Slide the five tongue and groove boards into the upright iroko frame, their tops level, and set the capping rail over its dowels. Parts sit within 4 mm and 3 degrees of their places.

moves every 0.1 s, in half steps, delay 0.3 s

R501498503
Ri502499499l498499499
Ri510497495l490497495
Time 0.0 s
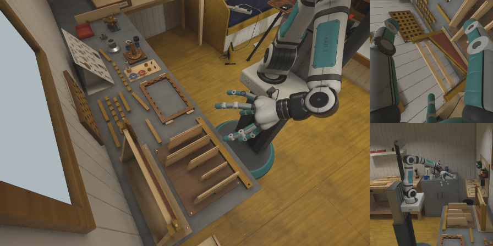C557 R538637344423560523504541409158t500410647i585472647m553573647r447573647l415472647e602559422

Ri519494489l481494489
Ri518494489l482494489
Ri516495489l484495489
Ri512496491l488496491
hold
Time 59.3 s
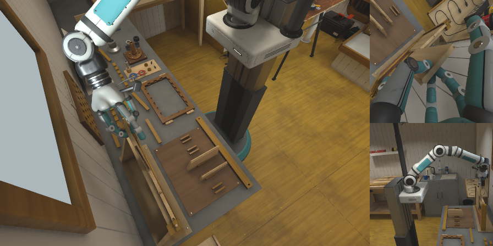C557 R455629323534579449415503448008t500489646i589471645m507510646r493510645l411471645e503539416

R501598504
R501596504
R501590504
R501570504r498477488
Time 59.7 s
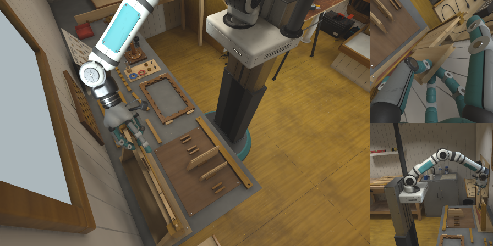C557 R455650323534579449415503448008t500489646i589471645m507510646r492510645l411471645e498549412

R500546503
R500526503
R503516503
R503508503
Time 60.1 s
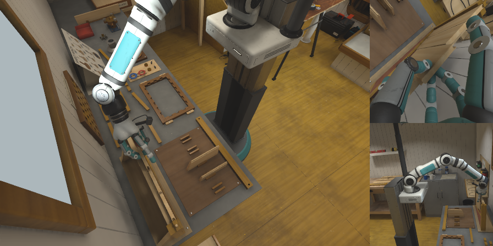C557 R455667323534579449415503448008t500489646i589471645m507510646r492510645l411471645e496557410

R501504504
R501500504
hold
Rt500533471m504475487r497477488
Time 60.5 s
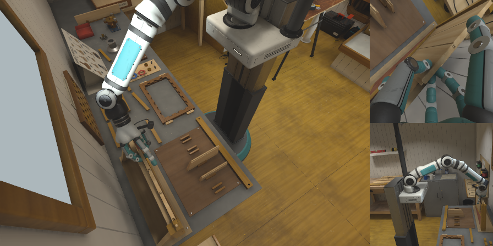C557 R455672323534579448415503448008t500489646i589471645m507510646r492510645l411471645e495560409

R500500503
hold
Rt500527480m501481491r501483491
R501498504t500510495m500494498r500495498
Rt500499500m501500500r499500500
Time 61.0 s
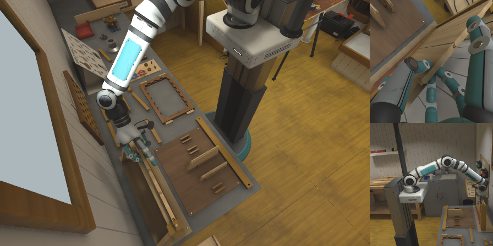C557 R455672323534579448415503448008t500489646i589471645m507510646r493510645l411471645e495560409

R501496504m501500500r499500500
R501494504t500500499m501500499r499500499
R503486503t500500499m501500499r499500499
R503476503t500498499m502502500r498502500
R506456506500498503500t500493499i508497496m505506500r495506501l492497496
R515442510501494507500t500488499i513496492m507509500r493510501l485495491
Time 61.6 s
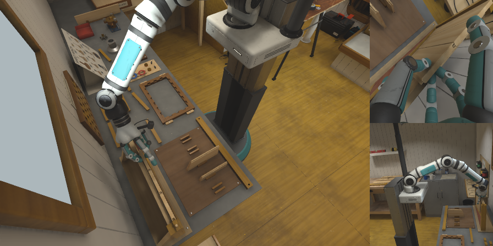C557 R455672323534579448415503448012t500486647i589471645m508511646r492512645l411471645e495560409

R541444519504484513500t500488500i518494488m507510501r492511501l484495490
R566460528508476520500i515495489m505507501r495507501l486496490
R574486531509474524500l490497492
R573508530508474526500i506498495l493498494
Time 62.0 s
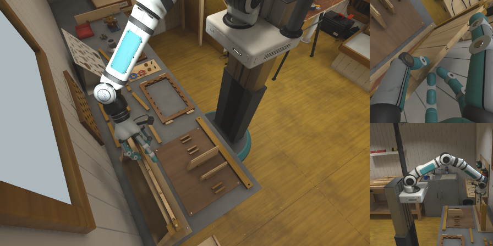C557 R457662324533580450416500445029t500477646i598468641m513517646r487518646l402468640e499549411

R566520528509472524500
R560524525512472524500i502499498l497499498
R556526524512474524500
R555528522512474524500
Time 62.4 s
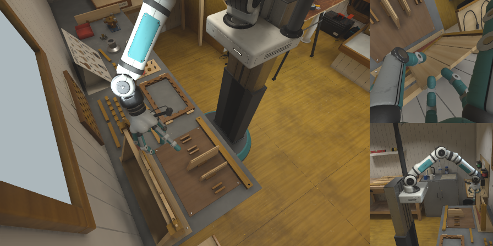C557 R471661329527587459427491432041t500472646i610464631m516523647r483523647l390464631e507540411

R553526521512474524500i501500499
R549528519514474523500
R546528519515474524500
R546528519515474524500
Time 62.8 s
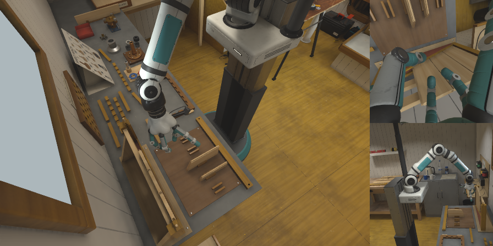C557 R484668335516595473447485416041t500471646i612463630m517523647r483523647l387463629e517534408

R546528519514474523500
R546530519514474523500
R548532521514474523500
R548532521512472521500
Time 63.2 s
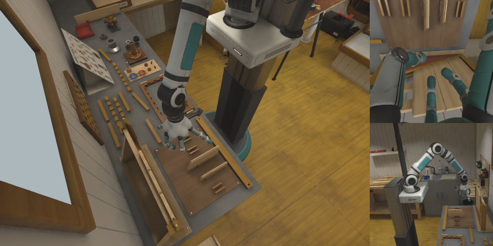C557 R492673338504599484465487407041t500471646i613464629m517523647r483523647l387463629e523534405

R548532521511470520500
R548534523511470520500
R550536524510470521500
R550538524508470520500
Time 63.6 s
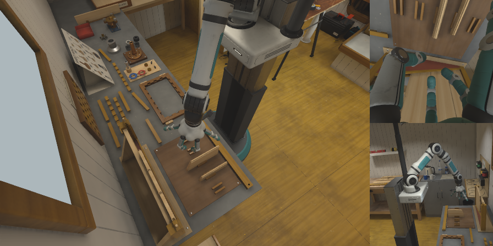C557 R503682342488599494489493401041t500471646i613464629m517523647r483523647l387463629e533535399

R552540525505470517500
R550542526503470517500
R549540525500472514500
R546536525497474511500
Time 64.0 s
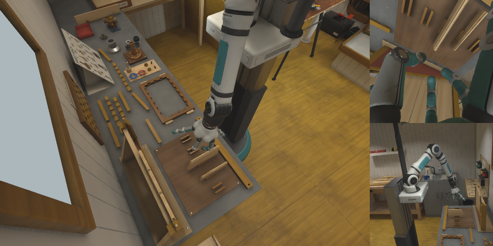C557 R512689346476597497509499400041t500471646i613464629m517523647r483523647l387463629e539538395

R542534523496476510500
R541536525496478510500
R546542528493478510500
R553546529493478510500
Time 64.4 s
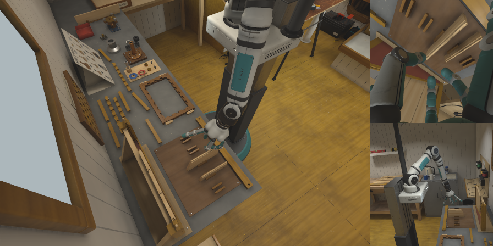C557 R523698351467594491529501404041t500471646i613464629m517523647r483523647l387463629e547542390

R553544529494480508500
R545540526496484507500
R532530522496492504500
R522520515
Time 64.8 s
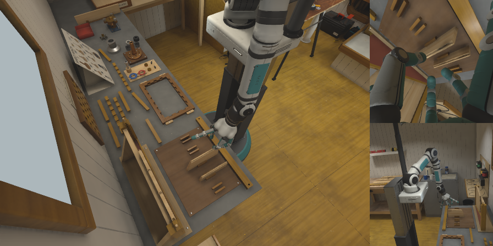C557 R532707356463591482545501411041t500471646i613464629m517523647r483523647l387463629e556549385

R511508509
R501500504500500500500
hold
hold
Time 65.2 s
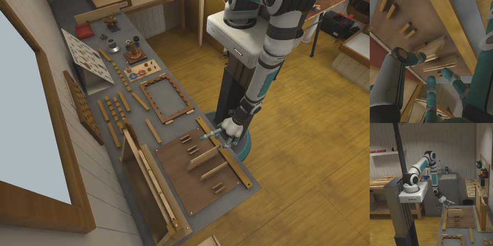C557 R540714360461589477551500414041t500471646i613464629m517523647r483523647l387463629e564557382

hold
hold
R500500500
hold
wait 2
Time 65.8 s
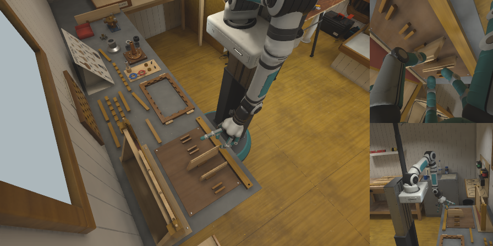C557 R540714360461589477551500414041t500471646i613464629m517523647r483523647l387463629e564557382

R490526498t500503500m498497500r502497500
R482554493t500504500m497496500r503496500
R480564491t500504500m497496500r503496500
R485556493500498500500t500504500m497496500r503496500
R492540497t500504500m497496500r503496500
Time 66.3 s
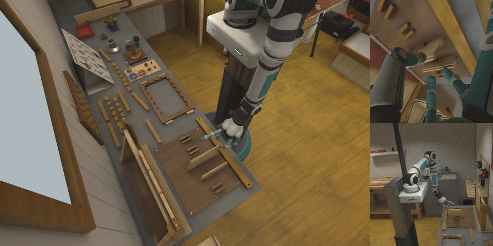C557 R539718359461589477551501414038t500473646i613464629m516522647r484522647l387463629e562563380

R496524501t500504500m497496500r503496500
Rt500504501m497495500r503496500
Rt500504501m497495500r503496500
Rt500505500m496495500r503495500
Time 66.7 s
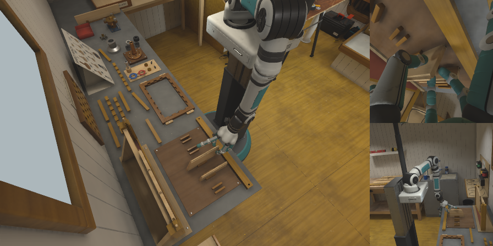C557 R536729357461589477552501414027t500478646i613464629m512517647r487518647l387463629e560572377

Rt500506500m496495500r503495500
Rt500506499m496495499r503495499
Rt500506499r504495499
Rt500502499m499498498r501498499
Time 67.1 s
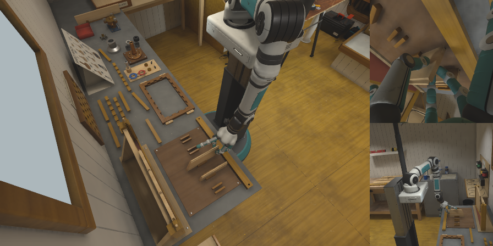C557 R536730358461589477552501414017t500482647i613464629m509513647r490514647l387463629e560572377

R499496501t500506496i498500501m496494496r503496497l501500501
R493482498t500510494i495502505m494491494r505493495l504501503
R486462494t500514492i494502505m493489493r506491493l507502506
R475440485t500513493i494502505r506491494
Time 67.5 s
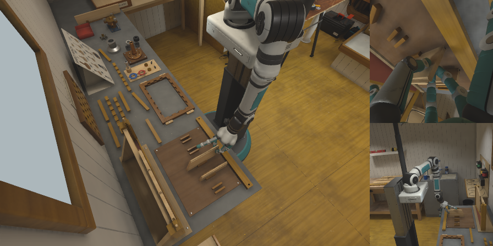C557 R536730358461589477552501414011t500486648i613464629m507511648r492511647l387463629e560572377

R462426481i494502505l506502505
R452422474i494502505m494490494l506502505
R448428472i494502504l506502505
R452444474i494502504l506502504
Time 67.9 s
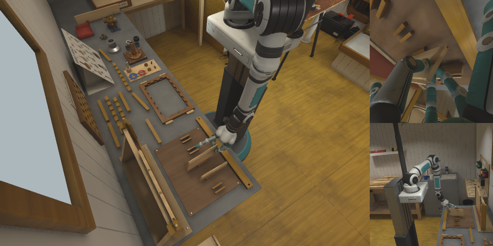C557 R532720355461589477552500415008t500487647i606466635m506510647r493510646l393465635e555561380

R461460479i493502504l503501502
R479478490i493502504r505491495
Ri493502504m495490495l503501502
Ri494502503
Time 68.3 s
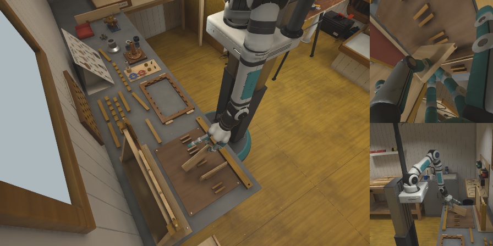C557 R522707349461589477552500415008t500486647i599468640m506509647r493510646l401468640e548551385

hold
R500498503t500513492i497501502m496490494
hold
R500496503t500521486i501500499m492485489r509486489l499500499
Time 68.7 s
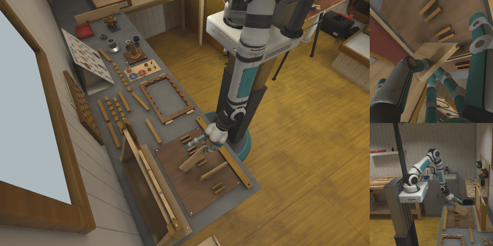C557 R520706348461589477552501414008t500486647i592470644m506509647r493509646l403468642e547550385

R500494503t500530477m486478481r514479482
R500490500499502499500t500531476i501500499m486477480r514478481l499500499
R499482499500504497500t500531476i499500500m486477480r514478481l502501501
R496472493503506497500l504501502
